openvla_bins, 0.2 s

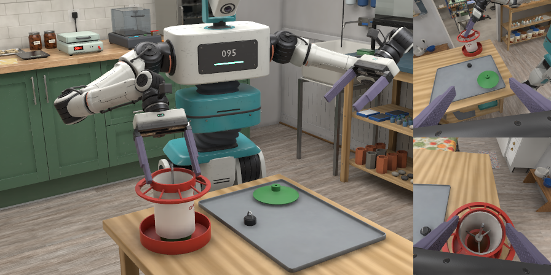R -82 90 1418, 25 89 -37, -94 13 -32, 111. L 390 -104 1664, -71 70 -12, -39 -24 89, 128. Base. Camera 708, -3 -95 -32

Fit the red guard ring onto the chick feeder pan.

128 147 134 128 128 128 212 128 128 128 128 128 128 255 128 128 128
